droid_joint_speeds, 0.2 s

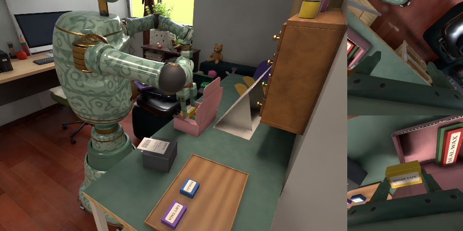R joints 92 29 -100 112 103 -104 153, 443 -113 127, 17 -12 -98, 56 83 -1, 68. L joints 106 57 -103 116 122 -100 88, 438 263 197, 0 0 -100, 0 100 0, 110. Torso joints 320. Base. Camera 348 -989 629, 2 86 -52, 100 -1 2

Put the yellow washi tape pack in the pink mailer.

[-0.11, -0.52, 0.05, -0.70, -0.03, 0.07, -0.20, 0.47, 0.00, 0.00, 0.00, 0.00, 0.00, 0.00, 0.00, 0.00, 0.000, 0.000, 0.000, 0.00]
